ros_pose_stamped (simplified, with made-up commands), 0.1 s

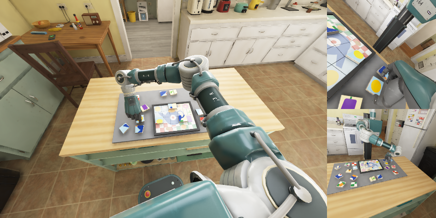R 479 -5 47, -1 0 -100, -100 6 1, 35, tips 14 12 124, 15 81 125, 6 44 74, -10 40 66, -21 39 59. Base. Camera 123 -27 576, 55 -19 -81, -33 -94 0
pose: {position: {x: 0.4794, y: -0.0050, z: 0.0468}, orientation: {x: 0.685, y: -0.729, z: -0.005, w: 0.002}}
gripper: {position: 0.0349}
thumb: {thumb_x: 0.0144, thumb_y: 0.0125, thumb_z: 0.1242}
index: {index_x: 0.0151, index_y: 0.0812, index_z: 0.1255}
middle: {middle_x: 0.0064, middle_y: 0.0435, middle_z: 0.0739}
ring: {ring_x: -0.0099, ring_y: 0.0404, ring_z: 0.0659}
little: {little_x: -0.0215, little_y: 0.0389, little_z: 0.0594}
base: {forward: 0.0000, left: 0.0000, turn_left: 0.000}

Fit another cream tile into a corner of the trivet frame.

pose: {position: {x: 0.4799, y: -0.0045, z: 0.0414}, orientation: {x: 0.685, y: -0.729, z: -0.002, w: 0.000}}
thumb: {thumb_x: 0.0146, thumb_y: 0.0125, thumb_z: 0.1243}
index: {index_x: 0.0152, index_y: 0.0814, index_z: 0.1255}
middle: {middle_x: 0.0064, middle_y: 0.0437, middle_z: 0.0736}
ring: {ring_x: -0.0099, ring_y: 0.0404, ring_z: 0.0660}
little: {little_x: -0.0206, little_y: 0.0389, little_z: 0.0588}
base: {forward: 0.0001, left: 0.0000, turn_left: 0.000}
